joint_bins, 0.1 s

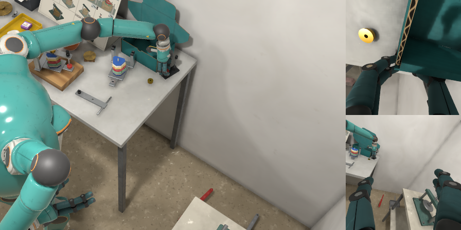R joints 168 65 74 144 -132 -115 -131, 155 -370 347, 90 42 -9, 40 -76 52, 126, tips 0 -75 146, 12 74 147, -12 74 147. L joints 83 40 -63 40 -96 75 66, 669 256 35, 15 -11 -98, 64 77 1, 15, tips 0 16 145, 12 -17 147, -12 -14 146. Torso joints 474. Base. Camera 143 -971 1629, 25 51 -83, 95 -31 10

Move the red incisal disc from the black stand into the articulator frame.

128 128 128 128 128 128 128 255 128 128 128 128 128 128 128 128 128 129 129 128 130 128 130 129 0 128 128 128 128 128 128 128 128 128 128 128 128 128
